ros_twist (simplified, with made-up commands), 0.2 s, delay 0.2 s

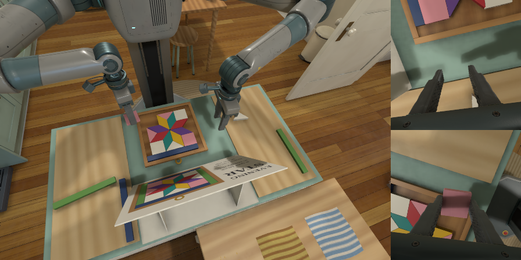R 432 -164 76, 9 0 -100, -98 -15 -9, 52. L 555 171 76, 1 -1 -100, -100 9 -1, 50. Base. Camera 903 -82 701, -47 20 -86, 31 95 5

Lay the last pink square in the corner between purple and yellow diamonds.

right_twist: {linear: {x: 0.007, y: 0.107, z: -0.050}, angular: {x: 0.03, y: -0.10, z: -0.23}}
right_gripper: {position: 0.042}
left_twist: {linear: {x: -0.052, y: 0.194, z: -0.050}, angular: {x: 0.00, y: -0.02, z: -0.06}}
left_gripper: {position: 0.050}
cmd_vel: {linear: {x: 0.000, y: 0.000}, angular: {z: 0.00}}
